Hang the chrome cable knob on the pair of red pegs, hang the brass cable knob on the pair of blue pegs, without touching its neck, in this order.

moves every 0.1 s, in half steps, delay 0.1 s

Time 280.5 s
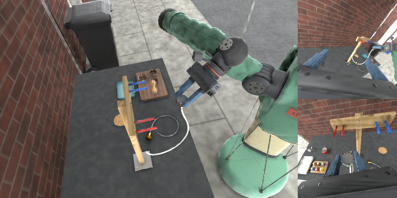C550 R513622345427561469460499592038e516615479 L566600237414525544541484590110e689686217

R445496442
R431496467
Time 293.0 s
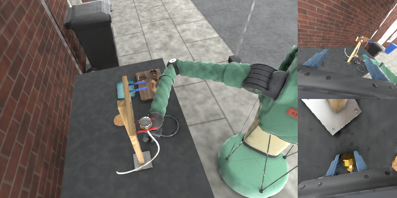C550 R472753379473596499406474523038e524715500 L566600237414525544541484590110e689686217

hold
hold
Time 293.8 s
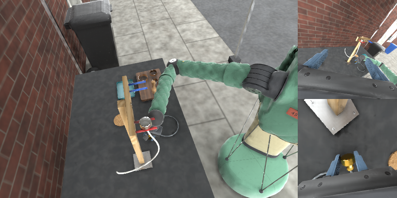C550 R473747379473596498406474524038e524715500 L566600237414525544541484590110e689686217

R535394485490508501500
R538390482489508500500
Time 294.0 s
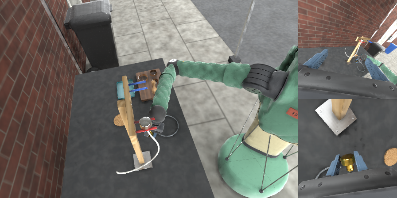C550 R476737378471596495407474526038e524716499 L566600237414525544541484590110e689686217

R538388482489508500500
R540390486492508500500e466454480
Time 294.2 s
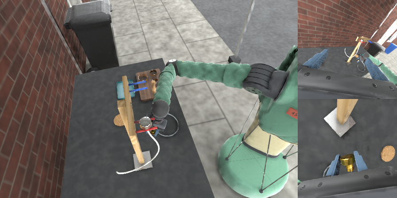C550 R480726376471595491408475531038e522715498 L566600237414525544541484590110e689686217

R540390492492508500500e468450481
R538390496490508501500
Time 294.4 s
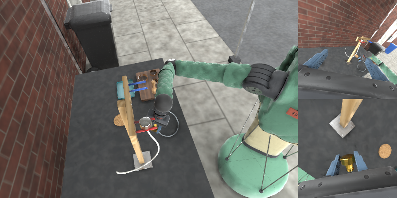C550 R484714375471595489409476534038e519711496 L566600237414525544541484590110e689686217

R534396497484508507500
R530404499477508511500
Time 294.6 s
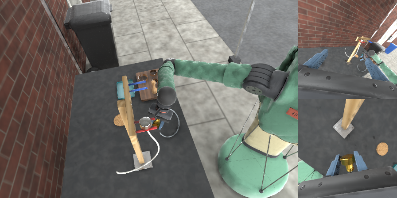C550 R488703374469594486410476538038e517708494 L566600237414525544541484590110e689686217

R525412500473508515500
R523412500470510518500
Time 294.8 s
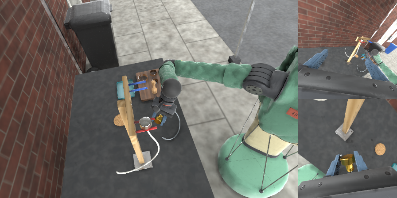C550 R490694374464591479413476543038e516709493 L566600237414525544541484590110e689686217

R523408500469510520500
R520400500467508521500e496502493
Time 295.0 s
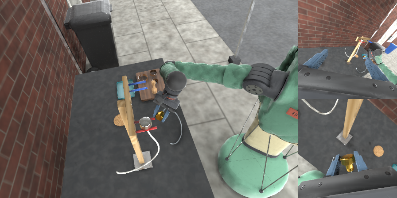C550 R493685374457585470416475549038e516711492 L566600237414525544541484590110e689686217

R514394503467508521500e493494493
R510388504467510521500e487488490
